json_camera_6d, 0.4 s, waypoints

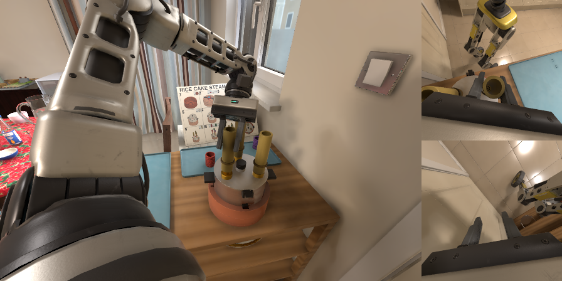R 387 436 -131, 0 84 54, -97 -13 20, 44. L 43 13 419, -20 97 -12, -96 -16 25, 32. Base. Head 55 33. Camera 491, 0 -84 -54
{"right": {"position": [0.387, 0.436, -0.131], "rotation": [-0.236, 0.521, -0.820, -0.972, -0.130, 0.197], "gripper": 0.044}, "left": {"position": [0.043, 0.013, 0.419], "rotation": [-0.220, -0.164, -0.962, -0.956, -0.162, 0.246], "gripper": 0.032}, "base": [0.000, 0.000, 0.000], "head": [0.959, 0.568]}

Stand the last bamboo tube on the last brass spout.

{"right": {"position": [0.387, 0.436, -0.131], "rotation": [-0.236, 0.521, -0.820, -0.972, -0.130, 0.197], "gripper": 0.044}, "left": {"position": [0.043, 0.021, 0.424], "rotation": [-0.220, -0.164, -0.962, -0.956, -0.162, 0.246], "gripper": 0.022}, "base": [0.000, 0.000, 0.000], "head": [0.959, 0.568]}
